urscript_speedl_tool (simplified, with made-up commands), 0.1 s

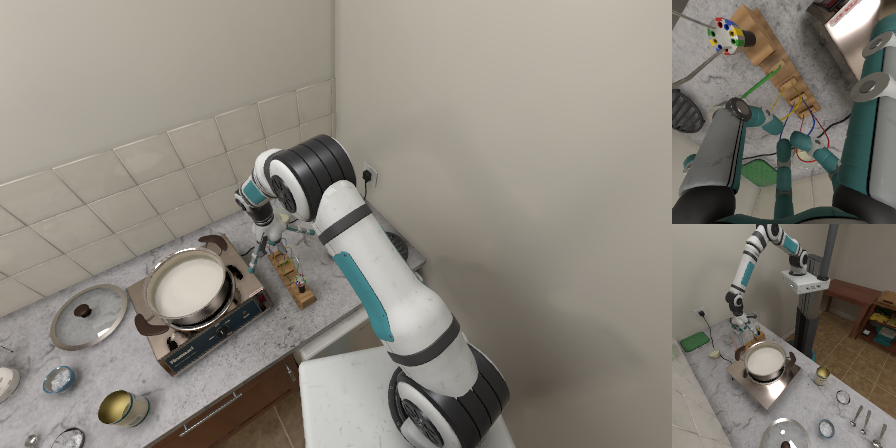R -188 819 553, 12 99 5, -56 3 83, 15, tips 0 -15 132, 113 -37 129, 9 12 133, -9 12 132, -113 -37 129. Base. Camera 1001, 0 79 62, 100 0 0

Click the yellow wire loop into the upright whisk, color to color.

speedl(in_tool([-0.003, -0.018, 0.055, -0.06, -0.06, 0.03]), a=5)
rq_move(231)
set_thumb([0.000, 0.000, 0.000])
set_index([0.000, 0.000, 0.000])
set_middle([0.000, 0.000, 0.000])
set_ring([0.000, 0.000, 0.000])
set_little([0.000, 0.000, 0.000])
set_base([0.000, 0.000, 0.00])
